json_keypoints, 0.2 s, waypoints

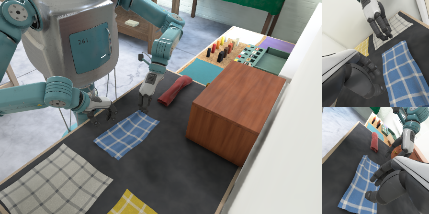R 446 -216 107, 2 5 -100, 24 97 5, 25, tips 15 27 125, 21 67 126, 4 66 126. L 508 -56 107, 2 -6 -100, -33 94 -6, 24, tips 15 -27 124, 21 -66 125, 4 -67 125. Base. Camera 925 -550 687, -43 61 -67, 78 62 6
{"right": {"points": [443.8, -222.3, 226.7, 440.2, -237.7, 105.7, 451.0, -194.5, 108.1], "thumb": [14.7, 26.9, 124.6], "index": [21.2, 66.7, 125.7], "middle": [4.0, 66.3, 125.5]}, "left": {"points": [505.5, -49.5, 227.2, 500.4, -35.2, 106.1, 515.3, -77.1, 108.7], "thumb": [15.2, -27.1, 124.0], "index": [20.9, -66.4, 125.3], "middle": [3.8, -66.7, 125.1]}, "base": [0.0, 0.0, 0.000]}

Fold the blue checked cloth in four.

{"right": {"points": [442.2, -221.8, 227.2, 438.7, -237.7, 106.2, 448.3, -194.0, 108.5], "thumb": [14.6, 27.2, 124.5], "index": [21.1, 66.9, 125.6], "middle": [4.0, 66.4, 125.5]}, "left": {"points": [508.8, -51.0, 227.1, 503.4, -36.4, 106.1, 517.0, -78.7, 108.5], "thumb": [14.7, -26.3, 123.7], "index": [20.9, -66.5, 125.3], "middle": [3.8, -66.8, 125.1]}}
